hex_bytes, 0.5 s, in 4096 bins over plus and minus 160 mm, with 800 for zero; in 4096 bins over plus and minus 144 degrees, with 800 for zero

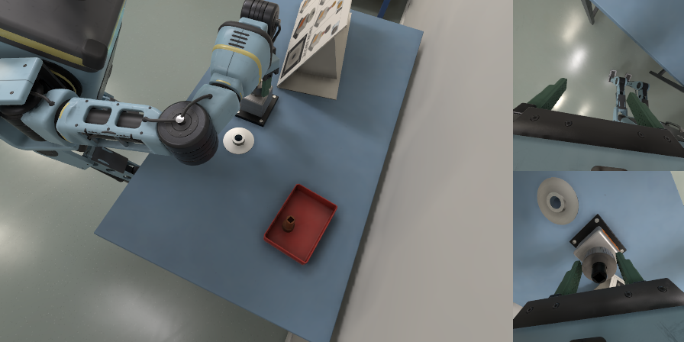R 15 661 590, 0 100 0, -61 -1 79, 62. L -190 534 1013, 0 100 0, -3 0 -100, 110. Base. Camera 1616, 2 90 44, 100 -2 0

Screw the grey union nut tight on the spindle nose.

7F98018098007FE80E959800800800800800800000800800800
